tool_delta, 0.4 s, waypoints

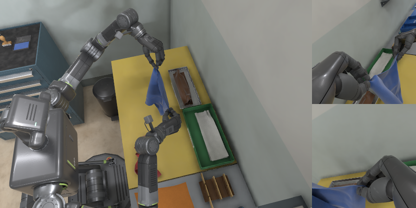R 17 801 443, -5 47 88, 100 -4 7, 0, tips 15 39 125, 21 50 126, 3 48 125, -12 47 122, -28 49 109. L -46 689 620, 9 95 -31, -88 22 42, 0, tips 16 -44 122, 21 -57 125, 4 -54 124, -13 -52 122, -28 -53 109. Base. Camera 1037, -5 86 52, 100 6 0

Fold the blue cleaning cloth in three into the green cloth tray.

R524505462498473496501t502518494i498490496m500496498r500501500l500501500 L491504526497512484500t500493498i500507498m500501500r500499500l500500500
